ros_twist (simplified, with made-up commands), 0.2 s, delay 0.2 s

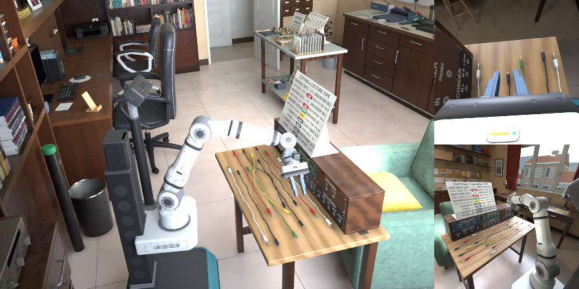R 627 -250 904, 12 -63 -76, -98 -17 -1, 26. Camera 257 -1567 1862, 3 88 -47, 100 -7 -7

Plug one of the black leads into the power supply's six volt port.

twist: {linear: {x: -0.002, y: 0.001, z: -0.089}, angular: {x: 0.00, y: 0.00, z: 0.00}}
gripper: {position: 0.026}
